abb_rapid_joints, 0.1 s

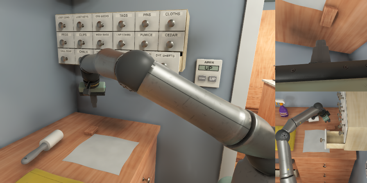R joints -18 60 -70 69 44 62 25, 685 -244 164, 16 -39 -91, 92 40 -1, 0. Torso joints 530. Camera 233 473 433, 30 -92 -23, -95 -32 3
MoveAbsJ [-18.2,59.8,-70.2,69.4,43.9,62.2,25.4], vmax, fine, tool0;
g_MoveTo 0.0;
Set_torso [530.3];

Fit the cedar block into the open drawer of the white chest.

MoveAbsJ [-17.9,61.1,-70.3,68.2,44.0,62.8,27.7], vmax, fine, tool0;
